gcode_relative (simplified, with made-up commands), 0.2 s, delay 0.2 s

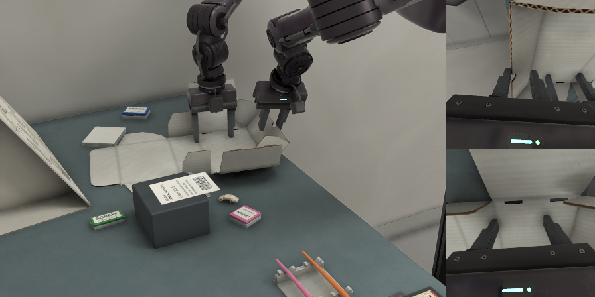R 517 -182 15, 0 -1 -100, -99 -12 0, 76. L 387 -121 57, 14 -40 -91, 99 7 12, 32. Base. Camera 650 1084 614, -11 -89 -45, -99 14 -3

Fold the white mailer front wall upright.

T1 G91 G1 X0.0 Y0.0 Z0.0 A0.0 B0.0 C0.0 S77.6
T2 G91 G1 X10.0 Y-4.0 Z-1.9 A-1.9 B2.8 C0.1 S11.6
